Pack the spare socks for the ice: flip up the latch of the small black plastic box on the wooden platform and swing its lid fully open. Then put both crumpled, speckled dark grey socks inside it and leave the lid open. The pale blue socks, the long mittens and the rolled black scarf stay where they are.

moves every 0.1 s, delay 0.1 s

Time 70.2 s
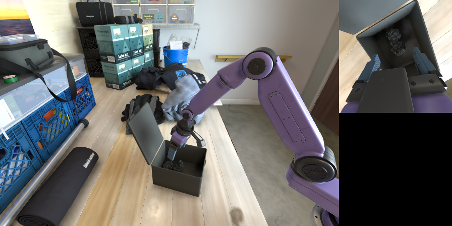C531 R510626385481597514556500583084e561521349

R518453494
R519454494
R517458495
R510474497
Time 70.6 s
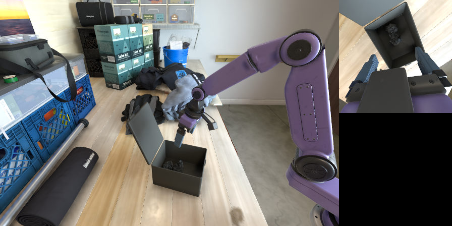C531 R517606382480597513556500583094e576513340

hold
hold
hold
hold
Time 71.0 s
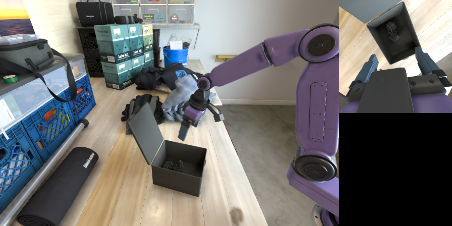C531 R519602382481597513556500583094e577512340

R500500500
hold
hold
hold
